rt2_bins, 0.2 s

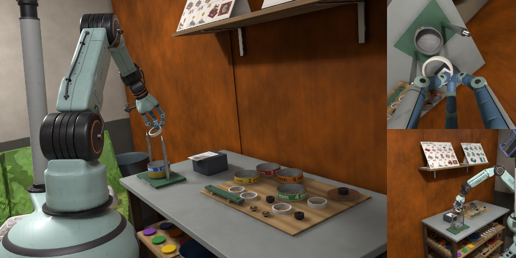R 427 503 235, 41 11 -91, 86 28 42, 0, tips 0 -10 146, 6 3 145, -6 3 145. Base. Camera -178 -878 498, 48 86 -19, 85 -50 -12

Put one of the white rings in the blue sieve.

0 126 131 99 130 129 126 255 128 128 128 128 128 128 128 128 128 128 128 128
